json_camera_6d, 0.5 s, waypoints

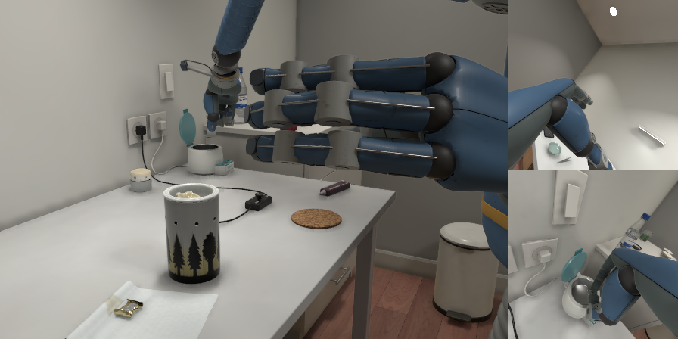R -142 -110 1559, -14 96 26, 2 -26 97, 0, tips 29 56 176, 33 91 179, 11 70 107, -18 67 95. L 67 -50 472, -83 1 55, 55 17 82, 154, tips 26 17 196, 37 -167 199, 7 -168 200, -22 -169 194. Camera 429, 0 -96 -26
{"right": {"position": [-0.142, -0.110, 1.559], "rotation": [-0.990, -0.144, -0.013, 0.025, -0.258, 0.966], "gripper": 0.000, "thumb": [0.029, 0.056, 0.176], "index": [0.033, 0.091, 0.179], "middle": [0.011, 0.070, 0.107], "ring": [-0.018, 0.067, 0.095]}, "left": {"position": [0.067, -0.050, 0.472], "rotation": [0.086, -0.985, 0.149, 0.548, 0.172, 0.819], "gripper": 0.154, "thumb": [0.026, 0.017, 0.196], "index": [0.037, -0.167, 0.199], "middle": [0.007, -0.168, 0.200], "ring": [-0.022, -0.169, 0.194]}}

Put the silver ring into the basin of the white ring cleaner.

{"right": {"position": [-0.145, -0.109, 1.564], "rotation": [-0.990, -0.142, -0.001, 0.036, -0.259, 0.965], "gripper": 0.000, "thumb": [0.030, 0.058, 0.175], "index": [0.033, 0.089, 0.177], "middle": [0.011, 0.070, 0.107], "ring": [-0.018, 0.067, 0.095]}, "left": {"position": [0.067, -0.050, 0.471], "rotation": [0.089, -0.985, 0.148, 0.548, 0.172, 0.819], "gripper": 0.154, "thumb": [0.026, 0.017, 0.196], "index": [0.037, -0.167, 0.199], "middle": [0.007, -0.168, 0.200], "ring": [-0.022, -0.169, 0.194]}}
